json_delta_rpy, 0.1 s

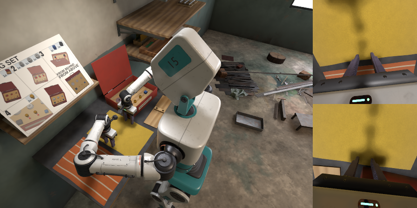R 474 -82 14, 0 0 -100, 100 -3 0, 45. L 479 132 14, 0 1 -100, -100 3 0, 45. Base. Camera -41 510 1039, 30 -60 -74, -88 -47 3

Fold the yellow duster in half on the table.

{"right": {"position": {"x": 0.5, "y": -0.1, "z": -0.6}, "grip": 0.31}, "left": {"position": {"x": 0.6, "y": 0.0, "z": -0.6}, "rotation": {"roll": 0.0, "pitch": -0.2, "yaw": 0.0}, "grip": 0.31}}
